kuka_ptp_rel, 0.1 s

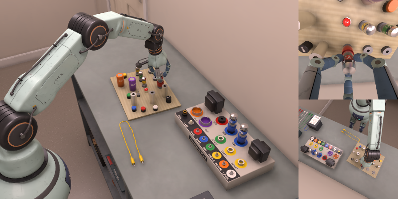R joints -22 54 62 -3 49 -33, 634 259 77, 16 5 -99, 53 84 13, 26, tips 0 -21 147, 19 11 147, -18 11 147. Torso joints 308. Base. Camera 84 -777 951, 32 68 -66, 89 -46 -4

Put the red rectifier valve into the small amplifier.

GRIP(9.0)
SET_thumb({thumb_x 0.0, thumb_y 6.0, thumb_z -2.7})
SET_index({index_x -7.1, index_y -3.1, index_z -3.7})
SET_middle({middle_x 7.2, middle_y -4.1, middle_z -3.7})
